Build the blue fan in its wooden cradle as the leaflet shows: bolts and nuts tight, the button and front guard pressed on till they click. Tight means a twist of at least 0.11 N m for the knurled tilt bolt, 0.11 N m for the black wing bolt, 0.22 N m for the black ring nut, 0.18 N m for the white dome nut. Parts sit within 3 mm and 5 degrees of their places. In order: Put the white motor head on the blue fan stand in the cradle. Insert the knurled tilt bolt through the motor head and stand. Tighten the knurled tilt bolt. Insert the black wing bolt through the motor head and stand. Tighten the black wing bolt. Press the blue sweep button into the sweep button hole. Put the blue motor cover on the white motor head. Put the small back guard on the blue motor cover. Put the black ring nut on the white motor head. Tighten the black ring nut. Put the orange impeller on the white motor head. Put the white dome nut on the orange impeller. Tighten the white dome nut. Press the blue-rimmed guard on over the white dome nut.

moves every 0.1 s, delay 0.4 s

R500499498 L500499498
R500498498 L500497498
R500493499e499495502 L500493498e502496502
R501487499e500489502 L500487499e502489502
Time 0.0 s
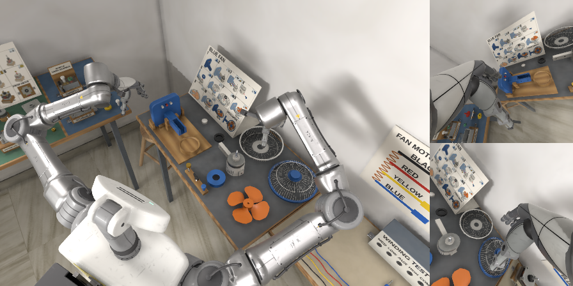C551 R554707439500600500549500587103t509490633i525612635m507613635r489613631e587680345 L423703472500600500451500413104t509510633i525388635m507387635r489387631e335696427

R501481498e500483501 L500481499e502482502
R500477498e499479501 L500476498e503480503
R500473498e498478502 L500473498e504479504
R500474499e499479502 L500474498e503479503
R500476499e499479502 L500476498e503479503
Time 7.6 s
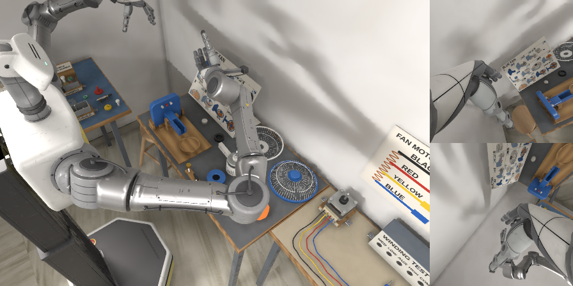C551 R498634479488440579470578555103t509490633i525612635m506613635r489613631e522668343 L424658541500600500419500441104t509510633i525388635m507387635r489387631e326651537

R556581478496524567500e491534496
R540596475491524563500e491531495 L499499498
R521602476489522561500e492524498
R505600481490520560500e495516502
R493593484491520558500e497510504
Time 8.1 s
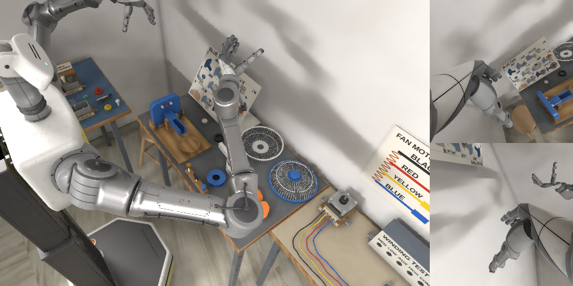C551 R536649471578480559441505581103t509490633i525612635m506613635r489613631e518684339 L424658541500600500419500441104t509510633i525388635m507387635r489387631e326651537

R483582484490520553500e499506505
R477571482490519547500e499504505
R477555483492518540500e500501503
R482539487495517532500e500500503
R486528490496516525500e501499503
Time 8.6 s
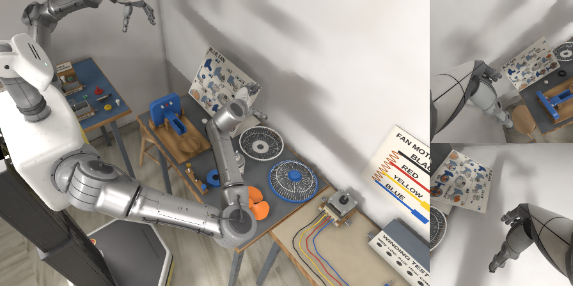C551 R542702460565572525487478597103t509490633i525612635m506613635r489613631e516693339 L424658541500600500419500441104t509510633i525388635m507387635r489387631e326651537

R488522492497514521500e501499503
R491516494498512516500e501498502
R493511495498509511500
R495506496499506507500
hold
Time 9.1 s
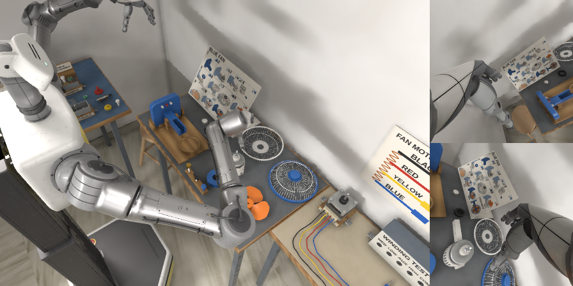C551 R531728453515599503527493596103t509490633i525612635m506613635r489613631e515693339 L424658541500600500419500441104t509510633i525388635m507387635r489387631e326651537

R499500499
R500500499
hold
hold
hold
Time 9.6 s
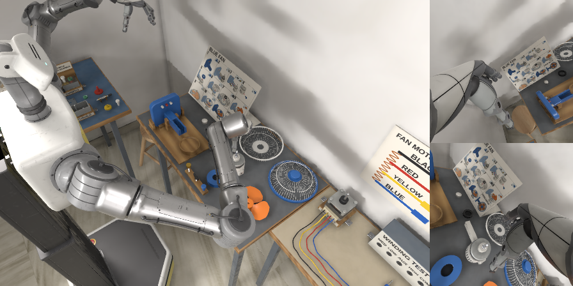C551 R527732451500600500539500592103t509490633i525612635m506613635r489613631e515694340 L424658541500600500419500441104t509510633i525388635m507387635r489387631e326651537

hold
R499498497
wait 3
R499510500500500501500t500503501i500497501m500496500r500496500
R498521500t501505501i500495501m500495500r500495500
R498534501m500495500
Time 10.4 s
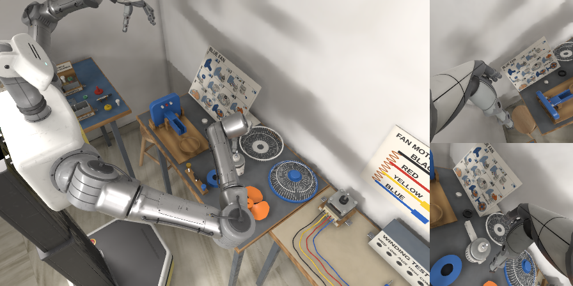C551 R527732451500600500539500592103t509490633i525612635m506613635r489613631e515694339 L424658541500600500419500441104t509510633i525388635m507387635r489387631e326651537

R498541501t500501500i500499500m500499500r500498500
R498546500t500507501i500498500m500497500
R499545499t500500499i500500499m500499500e489521503
R500543499t500503500i500499500m500498500
R499539499t500497499i500501499m500501500
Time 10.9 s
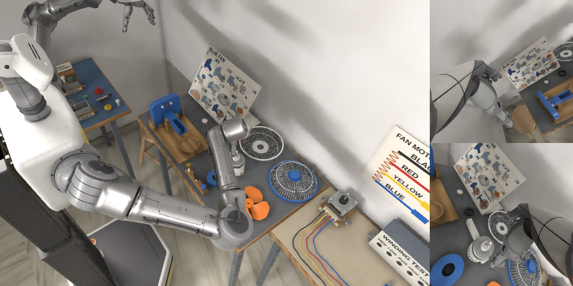C551 R527742452499600500538500592096t509495634i525607636m506608635r489609631e512701340 L424658541500600500419500441104t509510633i525388635m507387635r489387631e326651537

R499529499
R499517499
R500507498
R499502498500500500500
hold
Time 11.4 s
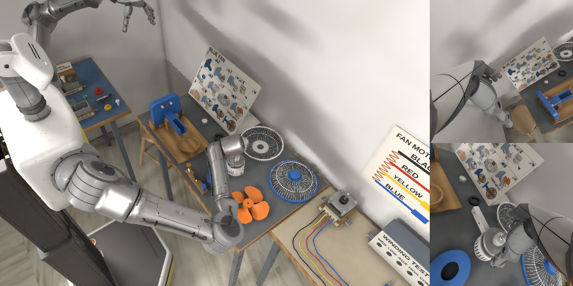C551 R527765452499600500539501592093t510497634i525606635m506607635r489608631e507711340 L424658541500600500419500441104t509510633i525388635m507387635r489387631e326651537

Rt500502500i500496500m500498500r500498500
Rt501506500i500493500m500495500r500495500
Rt501509500i500490500m500491500r500492500
Rt502510500i500490500m500490500r500490500
R500499499t502510500m500489500r500489500
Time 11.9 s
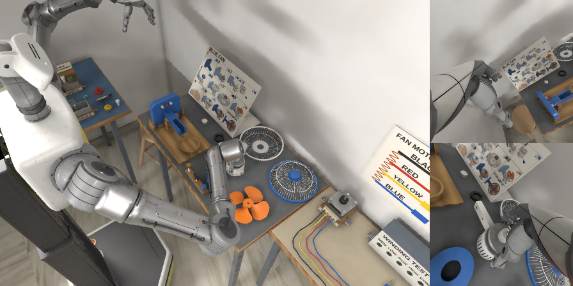C551 R526768452499600500538500592094t510496634i525606635m506607635r489608631e506712341 L424658541500600500419500441104t509510633i525388635m507387635r489387631e326651537

Rt501505500i500498500m500494500r500490500
Rt500509501i500494501m500498500r500495500
Rt502529497i499483499m500493499r500498500
Rt504547490i498472497m500487498
Rt505552486i498469495m500484497r500492499
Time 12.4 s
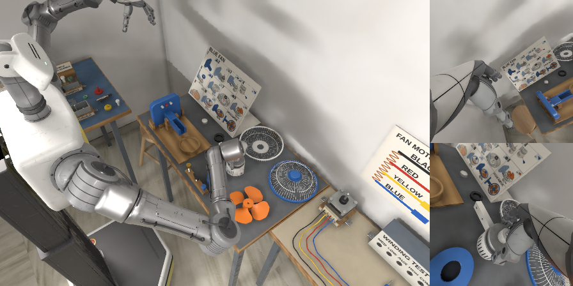C551 R527768452499600500538500592073t511506634i525595635m506596635r489593631e506712341 L424658541500600500419500441104t509510633i525388635m507387635r489387631e326651537

Rt505552486i498468495m500482498
Rt505551486
Rt504548488i497470496m500483498
Rt503542491i497474497m500486498r500493500
Rt502534494i498479498m500489499r500495500
R500497499t501526497i498484499m500491499r500496500
R499488499t501521498i499486499m500492499r501497500
R495477501t501520498i498487499m500493499
R482468509t501524497i499485499m500492499
R466464517500499500500t502537494i498479498m500489499r500495500
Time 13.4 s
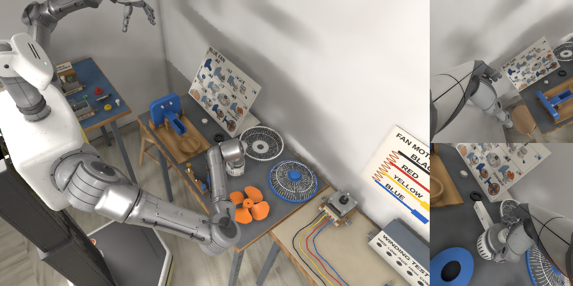C551 R526768452499600500539501592070t512508634i525594635m506596635r488591631e506712341 L424658541500600500419500441104t509510633i525388635m507387635r489387631e326651537

R454464524500498500500t504550488i498471496m500485498r500493500
R448468527500498500500t504551487i498470496m500484498
R444475529500498500500t504551486r500493499e497505538
R442481529500498500500t504550487e494506542
R442487530500498500500t503545490i497474496m500485498r500494499e490508544
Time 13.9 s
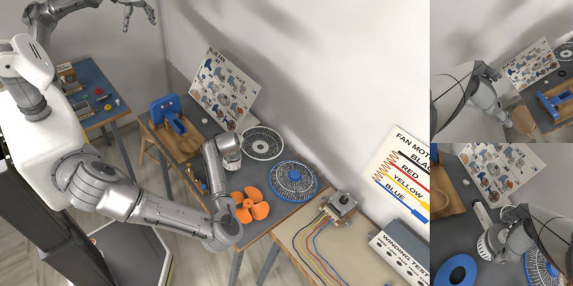C551 R518756457499600500538501592070t512508634i525593635m506596635r489590631e508710346 L424658541500600500419500441104t509510633i525388635m507387635r489387631e326651537

R443494529500498500500t502538493i497477497m500487498e485511544
R449498525500498500500t502531495i497481498m500490498r501495500e484511540
R456500521501498500500t501525497i497485499m500492499r501496500e484509533
R470499514t501522498i498487499m500493499r501497500e489505523
R482499508t501521498i498488499
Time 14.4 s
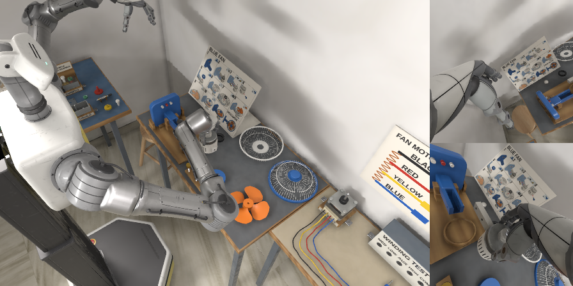C551 R489747472500600499535501594069t512509634i526593635m507596636r489590631e503714367 L424658541500600500419500441104t509510633i525388635m507387635r489387631e326651537

R492498502t501528497i498484499m500492499
Rt503538494i498478498m500488499r500495500
Rt504548489i498473496m500485498r500494499
Rt504549488i498472496r500493499
Rt504549488
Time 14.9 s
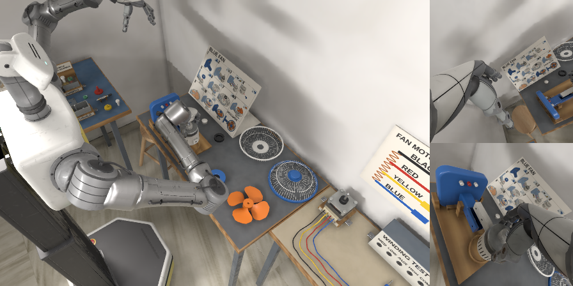C551 R472748481500600500533500594071t512507634i525593635m507595635r489590631e498717377 L424658541500600500419500441104t509510633i525388635m507387635r489387631e326651537

Rt504547489i497473496
R500498499t503541492i497476497m500487498r501494500
R501504499501500501500t502535495i497480498m500489499r501495500
R501510499501501502500t502530496i497483498m500491499r501496500
R501514498501501502500t501526497i497485499m500492499r500497500
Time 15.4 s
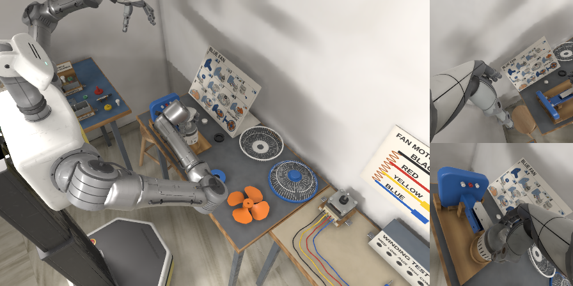C551 R472748481500600500533500594069t512508634i526593635m507595635r489590631e498717377 L424658541500600500419500441104t509510633i525388635m507387635r489387631e326651537

R499514499t501525497
R499515498t501528497i498484499
R499515498t502535495i498480498m500489499r501496500
R500512498t503543491i498475497m500487498r501494499
R500508499t504547489i498473496m500486498
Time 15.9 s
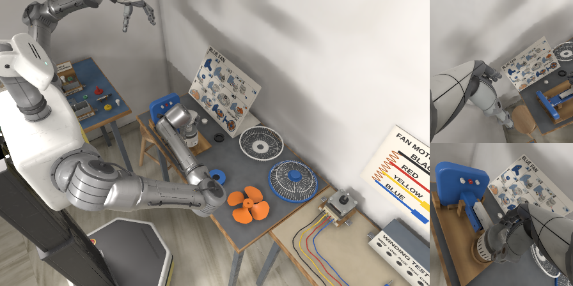C551 R472754482497600501534500594070t512507634i525593635m506595635r489590632e496720375 L424658541500600500419500441104t509510633i525388635m507387635r489387631e326651537

R500503499t504547489m500485498
Rt504546490m500486498
Rt503543491i498475497m500487498
Rt502538493i498478497m500488498r500495500
R500501498t501528497i498484499m500492499r500496500
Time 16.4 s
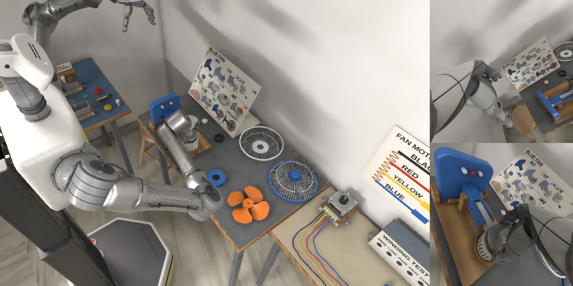C551 R472760482497600501534500594069t512508634i525593635m506595635r489590631e494723374 L424658541500600500419500441104t509510633i525388635m507387635r489387631e326651537

R500500498t500510500i499495500m500497500r500499500
Rt500501500i500501500m500501500r500501500
Rt500499500
R500499498m500501500r500501500
R500498498i500501500r500501500
R499496499t500498500i500503500m500503500r500503500
R499488499t499494499i499506500m500507500r500508500
R500478499t499491499i499509500m500510500r500510500
R500465498t499493500r500509500e511483509
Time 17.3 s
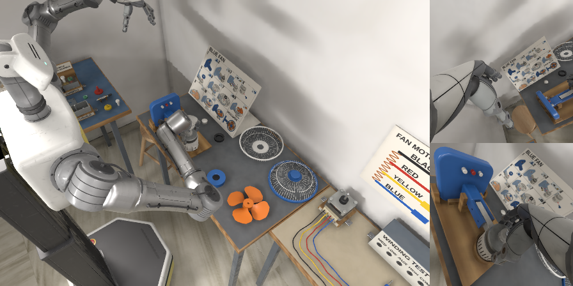C551 R472760482497600501534500594074t511505634i525595635m506597635r489592631e494723374 L424658541500600500419500441104t509510633i525388635m507387635r489387631e326651537

R500455498t500497501i500503500m500503500e514478511
R500449494500498500500t500501501i500499500m500499500e516475510
R500450488500495500500t501504500r500498500
R501462478499485499500t501506500i500495500m500495500r500494500
R502478469499476499500t501508500i500492500m500493500r500491500
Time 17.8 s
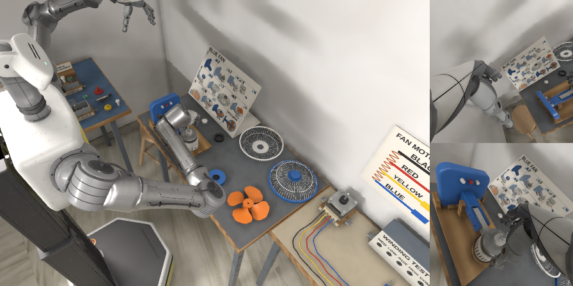C551 R472747481497600501534499594093t510497634i525605635m506607635r488603631e498717376 L424658541500600500419500441104t509510633i525388635m507387635r489387631e326651537

R503498460500473500500t502510500i500490500m500490500r500490500
R503512456500473500500t502511500i500490500m500490500r500489500
R503521457499472500500t502511500i500489500m500489500r500489500
R503524461499470500500t502510500i500489500m500489500r500489500
R503527462500470500500t502510500i500489500m500489500r500490500
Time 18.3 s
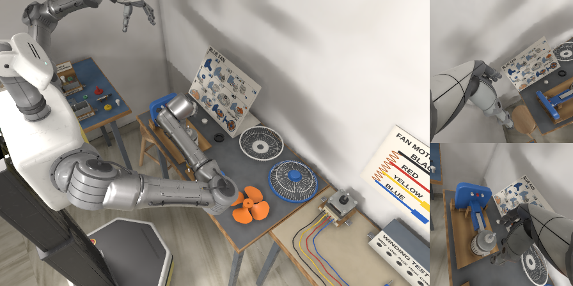C551 R473732470499600501506499600075t511506634i525596635m506599635r488595631e508707367 L424658541500600500419500441104t509510633i525388635m507387635r489387631e326651537

R502530463500472500500t501509500i500495500m500489500r500495500
R502533471500481500500t500502500i500495500m500495500r500496500
R502533481500491501500t500502500i500497500m500495500
R500526490499497501500t500502500m500499500
R500516496t501514497i500492498m500495498
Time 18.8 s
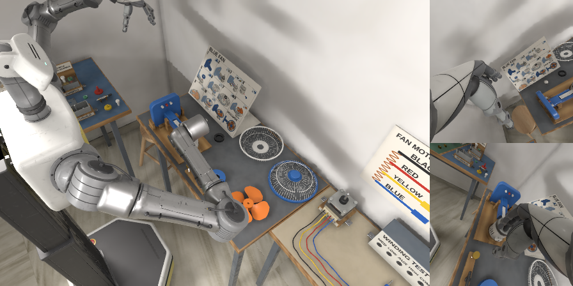C551 R474745450501600500456500590042t514522634i525580635m506582636r488579631e513701344 L424658541500600500419500441104t509510633i525388635m507387635r489387631e326651537

R499507499t500501500i500499500m500499500
Rt500505499i500496499m500497499
Rt499494502i500504501m500501501
Rt499496501
hold
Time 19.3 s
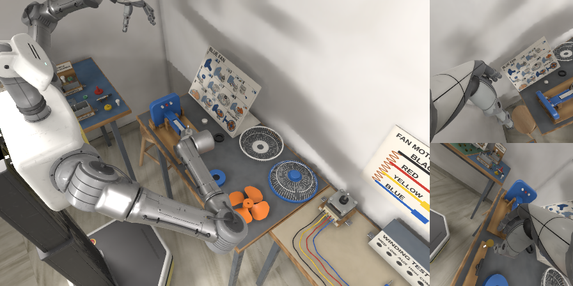C551 R475756445500600499449500586027t515531633i525573634m506576634r488577631e511704340 L424658541500600500419500441104t509510633i525388635m507387635r489387631e326651537

hold
R500509499
R500519498
R500526498501500500500
R500527498
R499522498
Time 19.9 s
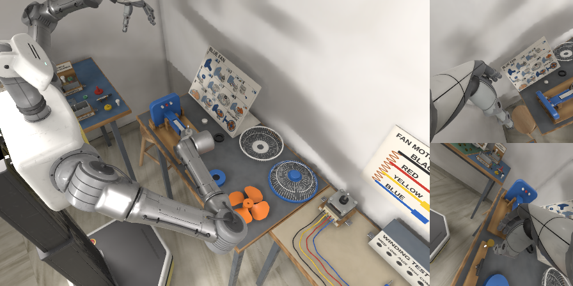C551 R475756445500600500449500586035t514525634i525577635m506577635r488577631e510704340 L424658541500600500419500441104t509510633i525388635m507387635r489387631e326651537

R499514498
R499506499
R500502499
hold
Rt500503500i500498500m500498500r500498500
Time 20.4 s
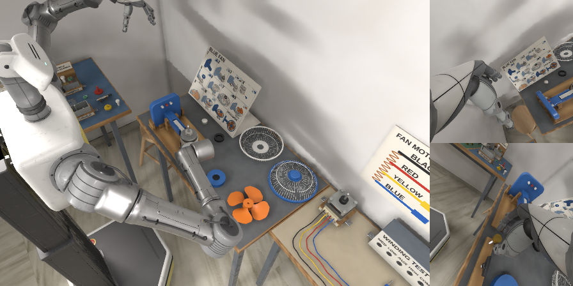C551 R475769445500600500449500586036t514525634i525577635m506577635r488577631e507710339 L424658541500600500419500441104t509510633i525388635m507387635r489387631e326651537

Rt501506500i500495500m500495500r500495500
Rt501509500i500492500m500491500r500491500
Rt502510500i500490500m500490500r500490500
Rt501504500i500495500m500495500r500495500
Rt501504500i500495500m500495500r500496500
Rt500504498i500498499m500499499r500495500
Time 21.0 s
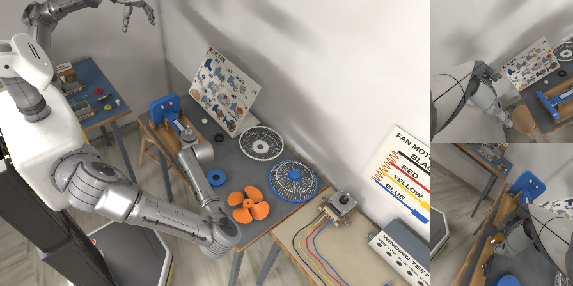C551 R475770445500600500449500586028t515529634i525573635m506574635r489574631e507711339 L424658541500600500419500441104t509510633i525388635m507387635r489387631e326651537

Rt501512496i499494498m500497498
Rt502518494i499491497m500496498
Rt501518494i499490497m500495498
Rt501517495m500494498
Rt500510497i499492497m500495498
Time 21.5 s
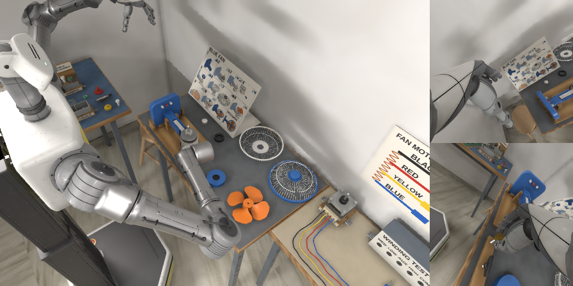C551 R475770445500600500449500586016t516534634i525567636m506566636r489563632e507711339 L424658541500600500419500441104t509510633i525388635m507387635r489387631e326651537

Rt500510497
Rt500510497
Rt501511497i498493498
R500498499t501511497m500496499
R499490499t501511497
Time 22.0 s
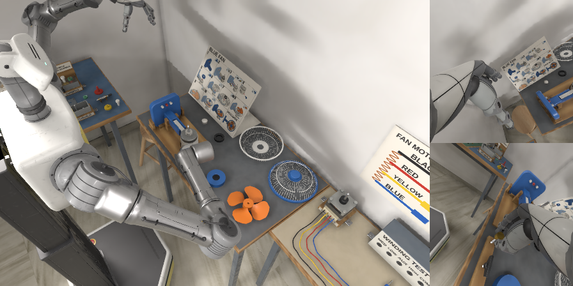C551 R475770445500600500449500586014t516536634i526567635m506566635r489562631e507711339 L424658541500600500419500441104t509510633i525388635m507387635r489387631e326651537

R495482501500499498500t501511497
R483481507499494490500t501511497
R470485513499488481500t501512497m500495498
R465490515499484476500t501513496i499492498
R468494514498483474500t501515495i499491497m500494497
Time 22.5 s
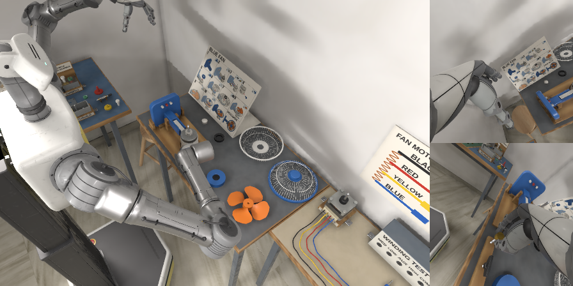C551 R475767445500600500449500586014t516536634i525567635m506566636r489562631e507710339 L424658541500600500419500441104t509510633i525388635m507387635r489387631e326651537

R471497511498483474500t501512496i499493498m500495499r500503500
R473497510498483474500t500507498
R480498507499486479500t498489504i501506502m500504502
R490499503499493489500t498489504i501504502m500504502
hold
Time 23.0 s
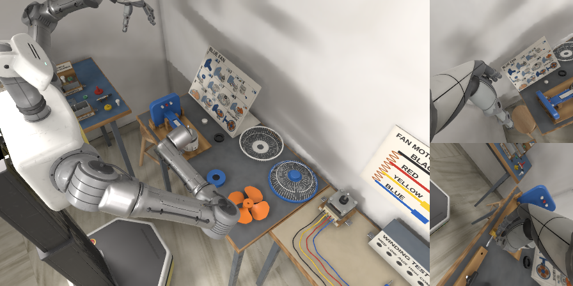C551 R462762452536593502434524572000t518547631i524559633m506561633r489562631e506711362 L424658541500600500419500441104t509510633i525388635m507387635r489387631e326651537

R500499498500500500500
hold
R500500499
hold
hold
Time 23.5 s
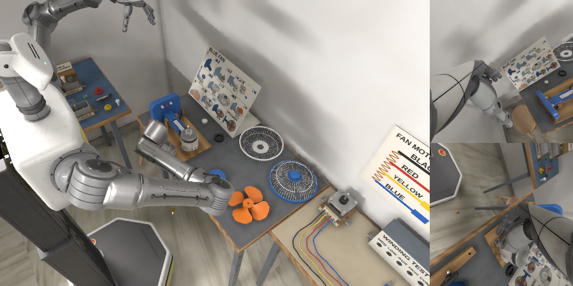C551 R456761455556582507432541561009t516538634i525564636m506564636r489564631e504711373 L424658541500600500419500441104t509510633i525388635m507387635r489387631e326651537

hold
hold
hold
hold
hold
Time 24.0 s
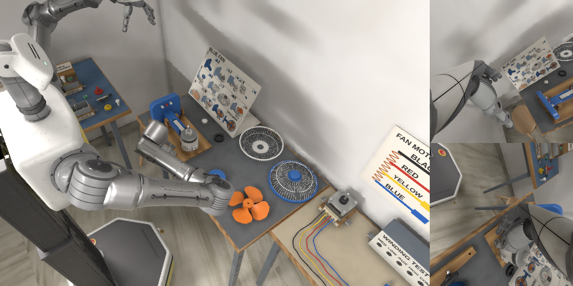C551 R456761455556582507432541561010t516538634i525564636m506564636r489564631e504711373 L424658541500600500419500441104t509510633i525388635m507387635r489387631e326651537

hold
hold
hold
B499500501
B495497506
